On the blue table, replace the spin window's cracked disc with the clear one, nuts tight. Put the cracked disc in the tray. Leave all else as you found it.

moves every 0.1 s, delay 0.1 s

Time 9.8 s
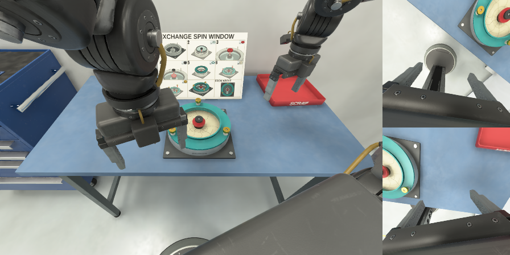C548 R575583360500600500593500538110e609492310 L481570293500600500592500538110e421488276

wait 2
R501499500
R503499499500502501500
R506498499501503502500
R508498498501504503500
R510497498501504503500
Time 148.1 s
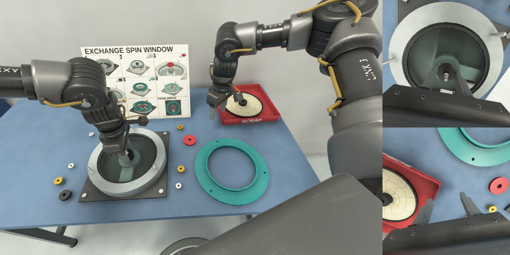C548 R523620370501600500432501427065e575528349 L445621324500600500511500401039e399527292

R457507461e468501505
R459507464500501501500
R462507467
R469508472
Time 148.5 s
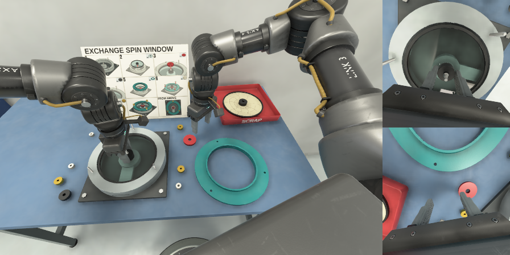C548 R506622355500600501431501428065e562529351 L445621324500600500511500401039e399526292

R475509478
R484508486
R491508491
R497505496
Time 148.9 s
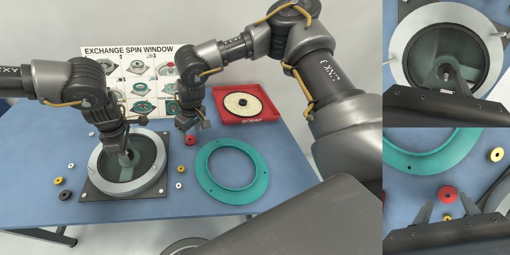C548 R499626349500600500431500428065e554532351 L445621324500600500511500401039e399526292

hold
hold
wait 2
R500500500 L500500499500500500512
R500502501
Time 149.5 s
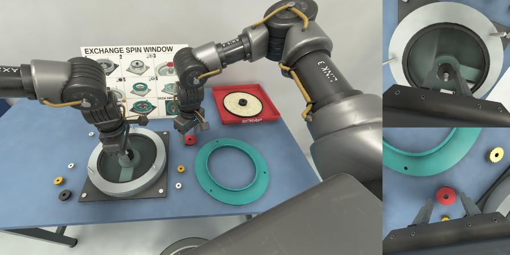C548 R498626349500600500431500428065e554533351 L445621324500600500511500401039e399526292

R500506500
R500509500
R500510500
R500509500500500500460 L500499501
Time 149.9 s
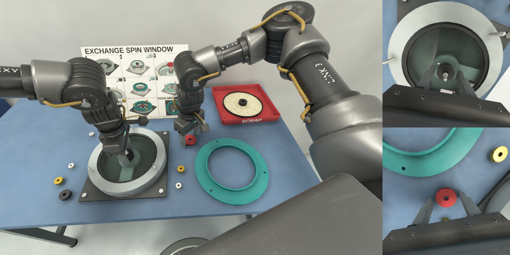C548 R498630349500600500431500428065e553535352 L445621324500600500511500401051e399526292

R500505500500500500460 L500493500
R500501500500500500460 L500485500
R500500500500500500490 L500475500e501480494
R500500499500500500490 L499469499e502476492
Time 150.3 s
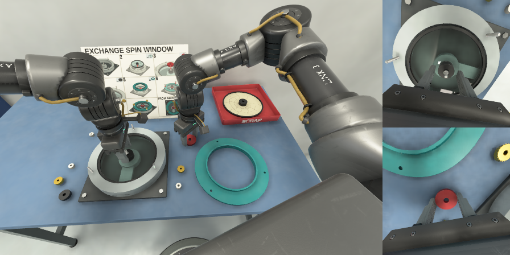C548 R498631349500600500431500428050e553536352 L445616325500600500511500401051e399523291

R500500499500500500490 L494469495500498500500
L486473490500495500500
L474478482500491500500
L463484475499488500491
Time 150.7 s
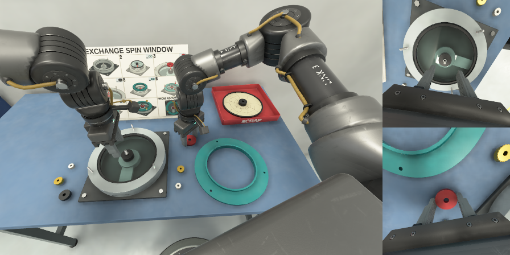C548 R498631349500600500431500428050e553536352 L439604321500600500517500402051e394515284

L457492470499486500500
L456499468500485500500e459498467
L456505469500485500500
L456510469500485500500e465501465
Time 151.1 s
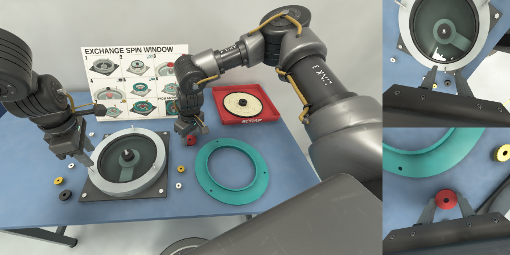C548 R498631349500600500431500428050e553536352 L422603309500600501537501407042e377514271

L458518470499485500500e469504468
L461524472499486500500e471510471
L467529477499485500500
L474532482500485500500
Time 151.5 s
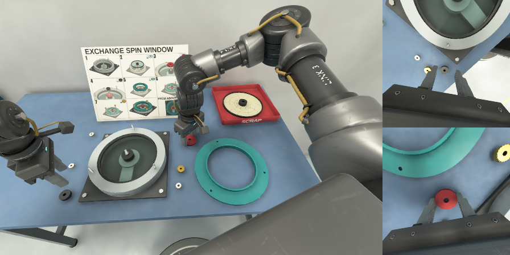C548 R498631349500600500431500428050e553536352 L406612298500600500555500417042e365518260

L484531488500486501500
L491528493500487501500
L496521497500490500500
L499514499500493500500
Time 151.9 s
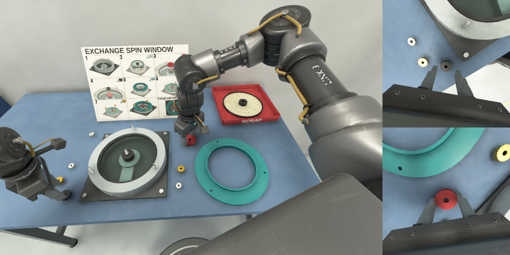C548 R498631349500600500431500428050e553536352 L401623294500600500570500428042e360527258

L500507500
hold
hold
hold
hold
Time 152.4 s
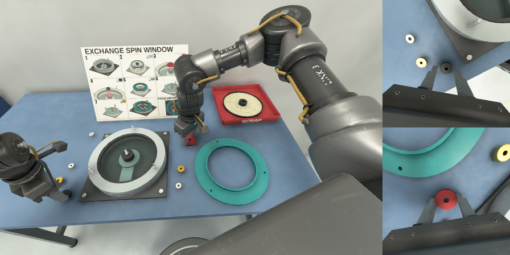C548 R498631349500600500431500428050e553536352 L401625294500600500572500430042e360528259

hold
R500500501
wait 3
R500493500 L500506501
R500484500 L500512501
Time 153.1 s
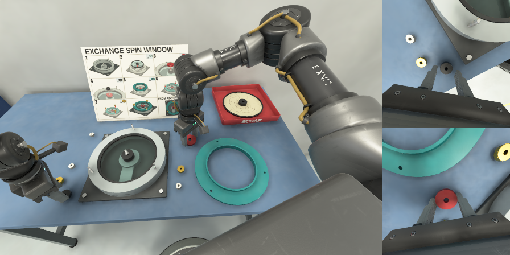C548 R498631349500600500431500428050e553536352 L401626294500600500571500430042e360529259

R497471499500499500500 L500515500
R493462497500497500500e497471493 L500512499500500500460
R483458491500494500500 L500507499500500500460
R472460486500490500500e475465487 L500502499500500500460
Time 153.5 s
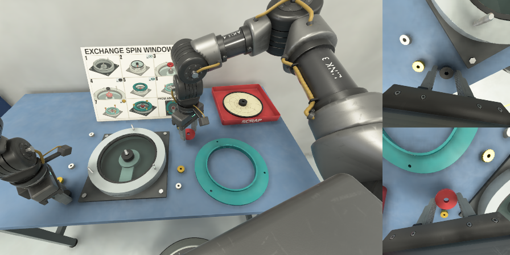C548 R495617348500600500434500425050e552526350 L401631294500600500571500430042e360533260

R461467482500488500500e462466483
R455475480500487499500e456473482
R451482478500486500500e453484483
R450488477500486500500
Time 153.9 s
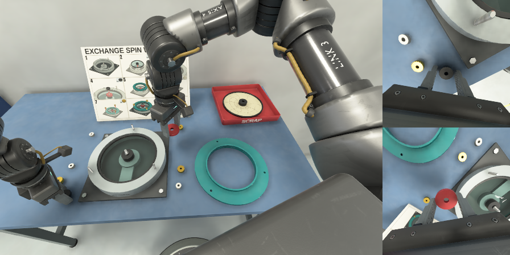C548 R478606340500600501448501414050e536515343 L401631294500600500571500430031e360532260

R449494477500486500500 L501500500500500500469
R449499477500486500500
R452503478500486501500 L500500500
R457506480500486501500
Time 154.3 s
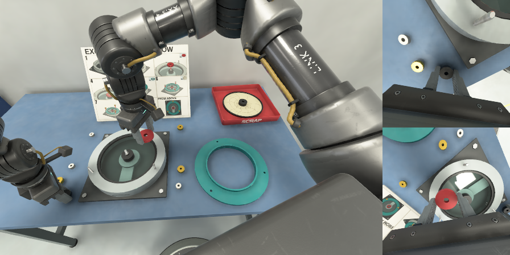C548 R458605331501600500466501406050e516515335 L402631294500600500571500430030e360533260

R465509484500487501500
R473510488500488500500
R483511492500490500500
R491509495500493501500
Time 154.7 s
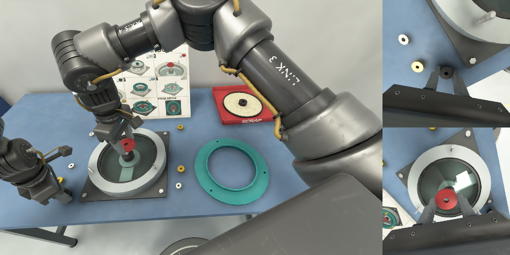C548 R446609325501600500483500402050e504518329 L402631294500600500571500430030e360533260

R497506498
R500502500
hold
hold
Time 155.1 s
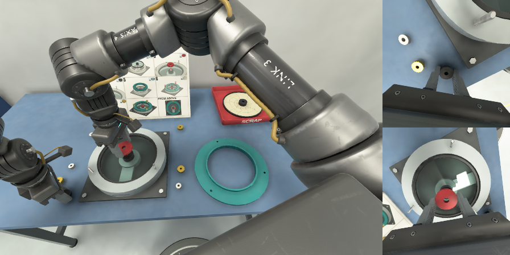C548 R445610325500600500486500401050e503519329 L401631294500600500571500430030e360533260

R500504500 L500492500
R500509500 L500482500500498500500
R501514500 L499468498500491500500
R501515500 L497460495500482500500
R500513499 L495460492500472500500
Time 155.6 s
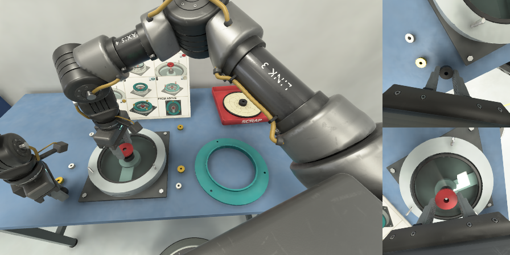C548 R445615325500600500486500401050e503522330 L401622294500600500577500436030e360526256

R500509499 L493468491500466500500
R500505500 L493477492500466500500
L495485493499471500500
L498492497499482500500
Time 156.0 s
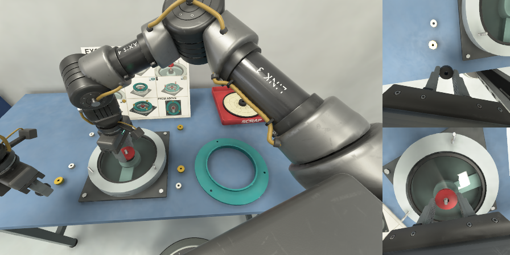C548 R445618325500600500486500401050e502524331 L398610291500600500597500476030e358521249

hold
L500500500500499500500
hold
hold
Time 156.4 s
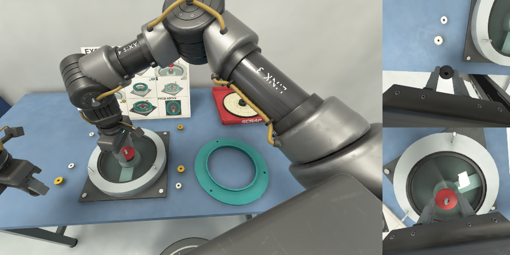C548 R445618325500600500486500401050e502524330 L398609290500600500599500487030e358520249

R500501500500500500512
hold
hold
hold
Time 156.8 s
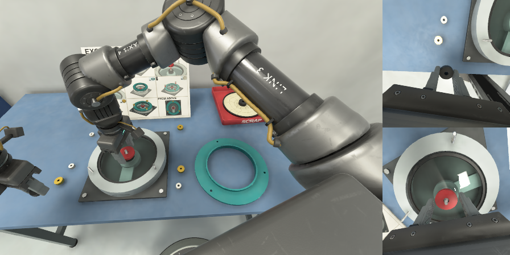C548 R445618325500600500486500401062e502524330 L398609290500600500599500487030e358520249

R501496500
R501489500
R501481500 L504499503
R502475500 L510499507e507495510
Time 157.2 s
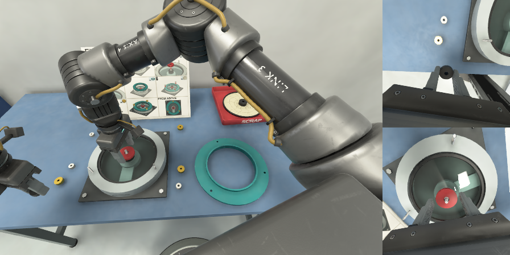C548 R445614325500600500485500401062e503522330 L398609290500600500599500487030e358520249

R511475502500498500500 L520498515e515494522
R524480506500496499500 L532497524e523492533
R538487510500493500497 L542496531e531493541
R549493512499491500500 L547496534e536494543
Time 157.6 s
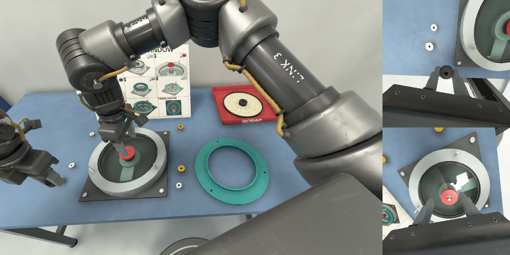C548 R454606327500600501491501400062e512515333 L410608299500600500599500487030e367517262

R555498512499489500500 L549497535e539496543
R556502512500488499500 L549498536e542497541
R555506512500488499500 L547499535e542499537
R555508513500489499500 L545500533e542502533
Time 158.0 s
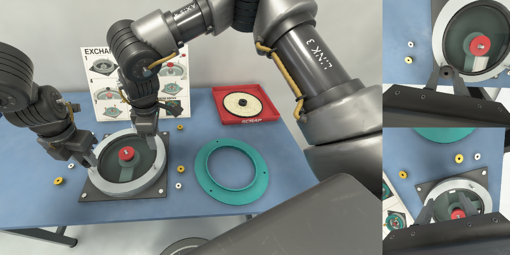C548 R476607332500600501507501400059e532512341 L429607313500600499599500487030e384516278

R555510513500489500500 L539501529e537503527
R555511512500489500500 L532503524e533504522
R554513512500488500500 L524505518
R552515512500488499500 L515506511
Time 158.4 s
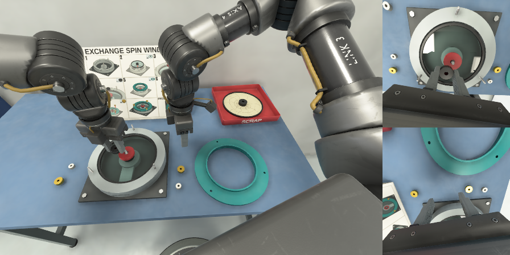C548 R498611337499600501523501403059e552514345 L443609323500600499599500487030e397518288

R549517511500489499500 L507505506
R546520510499489499500 L502503502
R539520508500489500500
R530520506500489500500
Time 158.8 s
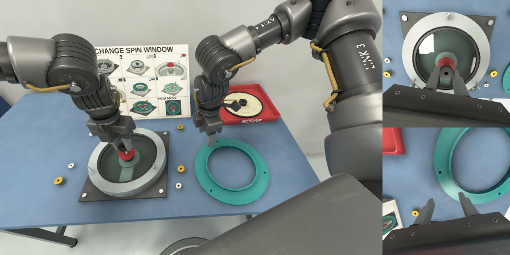C548 R517619341500600500538500408059e570520347 L445610325500600500599500487030e399519289

R519517504500492499500
R511515502500495499500
R504509501500497500500
R501504500
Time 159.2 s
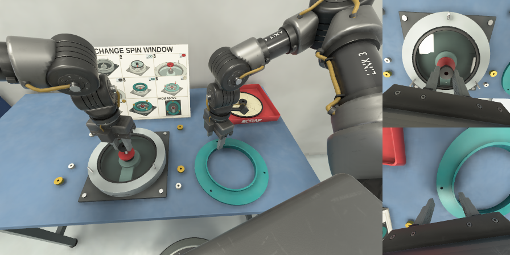C548 R522625342500600500546500411059e575525348 L445610325500600500599500487030e399519289

hold
R500500500
hold
L500500500
R500503500 L500505500
R500507500 L500509500
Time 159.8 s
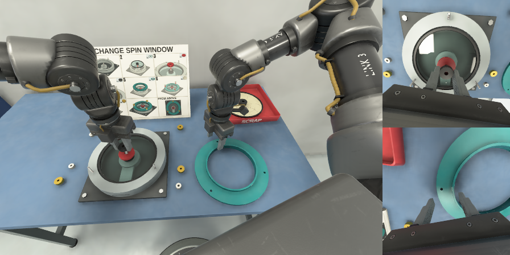C548 R522625342500600500547500412059e575526348 L445610325500600500599500487030e399520289

R500512500 L500511500
R500514500 L500509500
R500512500 L500506500
R500508500
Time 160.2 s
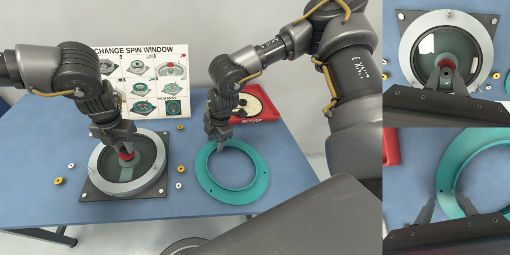C548 R522630343500600500547500411059e574529349 L445614325500600500599500487030e399522290

hold
R500502500
hold
R500500500500500500460
R500500500500500500460
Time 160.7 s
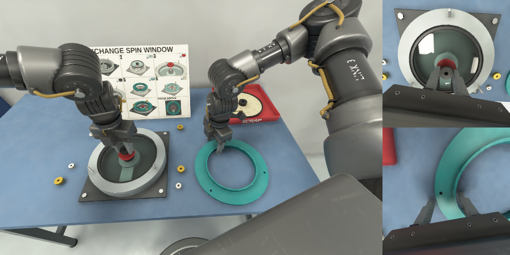C548 R522632343500600500547500412059e574530350 L445614325500600500599500487030e399522291

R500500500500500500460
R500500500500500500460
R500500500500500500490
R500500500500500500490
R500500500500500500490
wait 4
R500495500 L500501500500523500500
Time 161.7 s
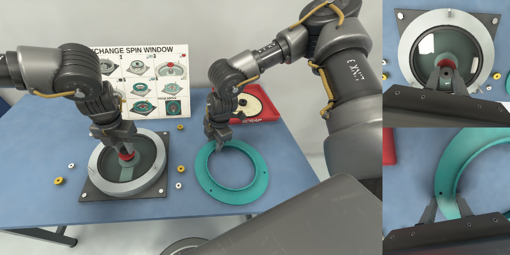C548 R522632343500600500547500412044e574530350 L445614325500600500599500487030e399522291

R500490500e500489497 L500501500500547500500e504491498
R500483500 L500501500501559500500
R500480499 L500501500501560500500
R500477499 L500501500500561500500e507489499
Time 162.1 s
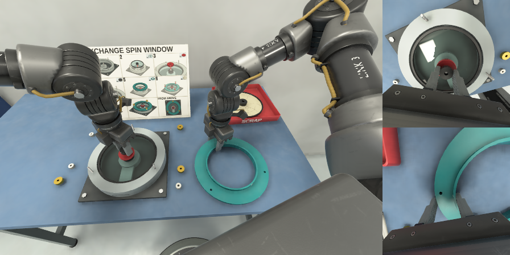C548 R522627343499600502547502412045e575525348 L445614325500600500574500432030e400519290

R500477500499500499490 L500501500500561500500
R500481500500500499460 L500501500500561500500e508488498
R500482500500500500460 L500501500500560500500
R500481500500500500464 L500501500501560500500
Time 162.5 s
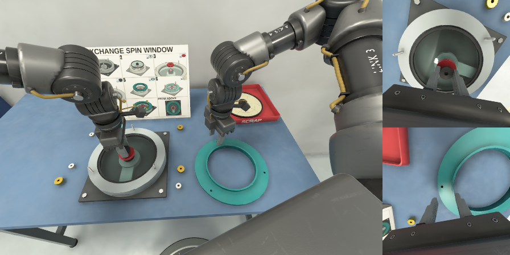C548 R522619343500600500547500412036e576520346 L445614325500600500498500400029e404514289

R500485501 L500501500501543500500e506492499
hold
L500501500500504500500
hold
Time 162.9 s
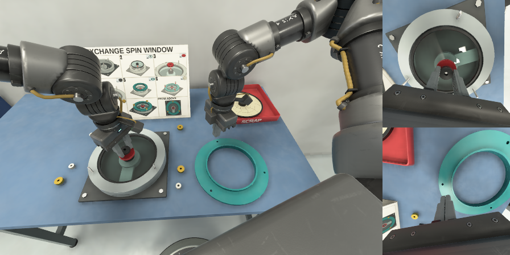C548 R522615343500600500547500412000e577518345 L445614325500600500452500412029e405512289

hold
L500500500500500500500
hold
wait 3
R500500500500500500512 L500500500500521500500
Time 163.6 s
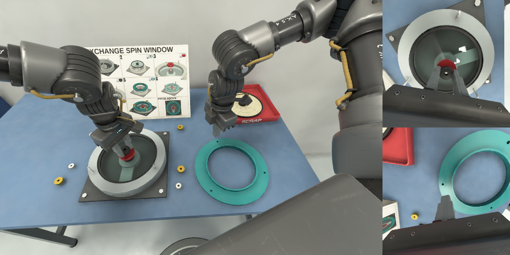C548 R522615343500600500547500412000e577518345 L445614325500600499451500413029e405512289

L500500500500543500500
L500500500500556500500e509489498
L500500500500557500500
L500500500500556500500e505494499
